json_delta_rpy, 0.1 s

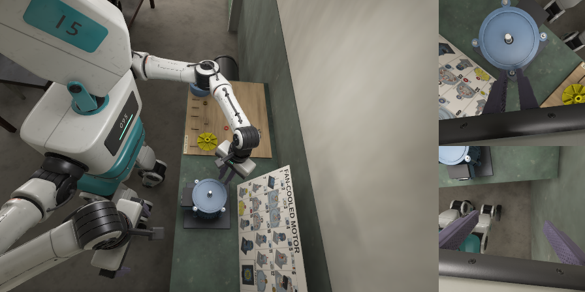R 309 -315 357, 0 0 -100, 0 -100 0, 128. L 505 -35 210, -10 -15 -98, -87 49 1, 19. Base. Camera 475 -338 1019, -2 47 -88, 97 22 9

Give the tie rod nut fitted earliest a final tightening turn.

{"left": {"position": {"x": 0.7, "y": 0.4, "z": -4.2}, "rotation": {"roll": 0.0, "pitch": 0.1, "yaw": 1.6}}}
